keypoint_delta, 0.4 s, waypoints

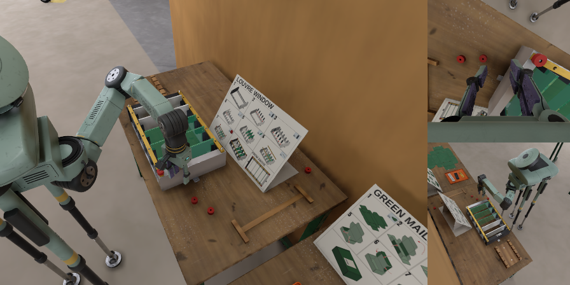R -118 738 544, -1 100 -1, -80 -1 60, 46. Base. Camera 871, 0 72 69, 100 0 0

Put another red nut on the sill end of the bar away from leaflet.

R543555478516500543490501458 B500500500
